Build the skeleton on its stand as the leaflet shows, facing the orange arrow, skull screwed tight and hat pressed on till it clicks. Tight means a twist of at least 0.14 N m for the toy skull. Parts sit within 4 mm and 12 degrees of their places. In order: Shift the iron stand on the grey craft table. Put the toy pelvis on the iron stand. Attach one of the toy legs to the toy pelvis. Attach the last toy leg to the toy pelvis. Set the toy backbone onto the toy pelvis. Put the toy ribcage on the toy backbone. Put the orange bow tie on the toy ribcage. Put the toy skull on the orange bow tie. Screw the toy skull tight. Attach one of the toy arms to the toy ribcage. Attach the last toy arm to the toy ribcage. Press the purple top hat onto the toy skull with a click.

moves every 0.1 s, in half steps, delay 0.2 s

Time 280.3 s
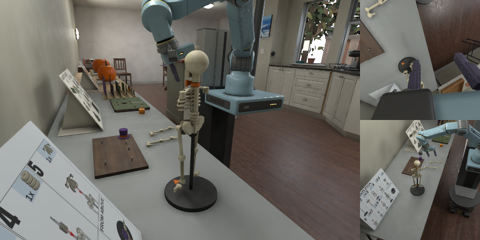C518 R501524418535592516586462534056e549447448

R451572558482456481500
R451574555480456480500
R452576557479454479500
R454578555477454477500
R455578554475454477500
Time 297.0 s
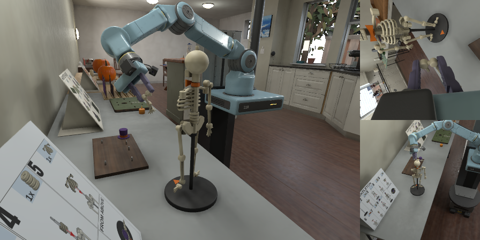C518 R482526389558563449428570504031e502469475

R539454425443480498500
R544462429442484499500
R548470431441486501500
R550486435441490501500
R550498440443492501500
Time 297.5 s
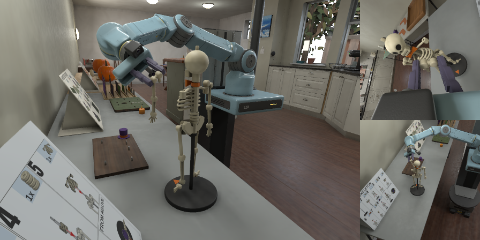C518 R492511369571532438433558454031e501482467

R544508453453496501500
R532514470466500499500
R518510486483500498500
R505504494494500500500
hold
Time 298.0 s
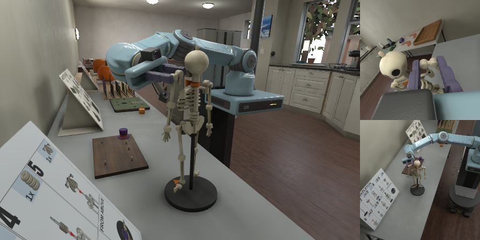C518 R503511356575504434436529429031e503495460

hold
R503506505497498500500
R506510508494496500500
R504510504
R503508500
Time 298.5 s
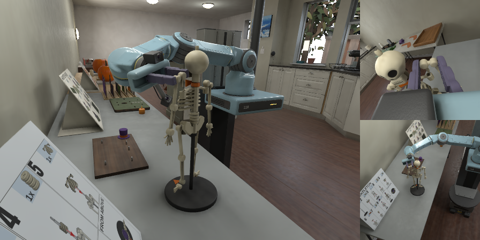C518 R504511356576502435437526427031e503497460

R501506501
R500506500
R500508500
R500510500
R500512500
